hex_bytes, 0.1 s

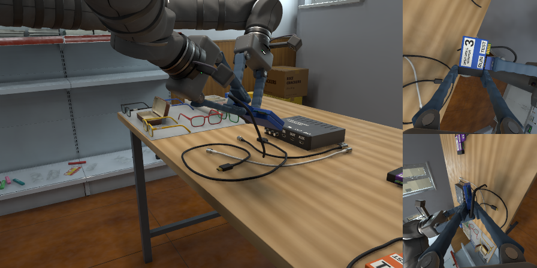R 69 132 611, 60 57 56, -43 82 -37, 8. L 86 161 676, -23 80 -55, -60 -57 -56, 58. Camera 334, -1 30 95, 100 3 0

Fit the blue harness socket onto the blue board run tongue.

8027FF81B800800800FFF800800800800800800A31
